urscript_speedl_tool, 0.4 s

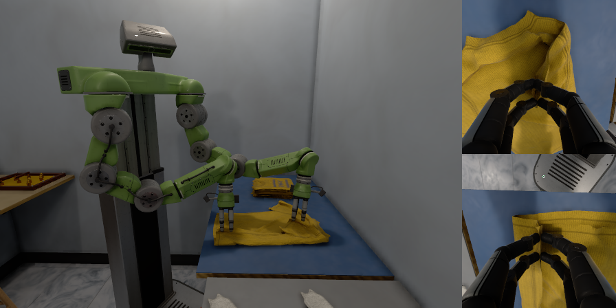R -23 519 848, 1 98 -19, -4 19 98, 0, tips 18 -4 146, 18 10 146, -18 9 147, -18 -6 147. L 278 499 886, -13 97 -19, -35 -22 -91, 0, tips 19 -3 143, 18 -11 146, -18 -10 147, -18 5 147. Base. Camera 563, 0 24 97, 100 1 0

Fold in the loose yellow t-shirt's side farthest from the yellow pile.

speedl(in_tool([0.000, 0.031, 0.022, 0.12, 0.00, 0.00]), a=5) # right
rq_move(254) # right
set_thumb([0.000, 0.000, 0.000]) # right
set_index([0.000, 0.000, 0.000]) # right
set_middle([0.000, 0.000, 0.000]) # right
set_ring([0.000, 0.000, 0.000]) # right
speedl(in_tool([-0.013, -0.047, 0.046, -0.14, -0.04, 0.46]), a=5) # left
rq_move(255) # left
set_thumb([0.000, 0.000, 0.000]) # left
set_index([0.000, 0.000, 0.000]) # left
set_middle([0.000, 0.000, 0.000]) # left
set_ring([0.000, 0.000, 0.000]) # left
set_base([0.000, 0.000, 0.000])
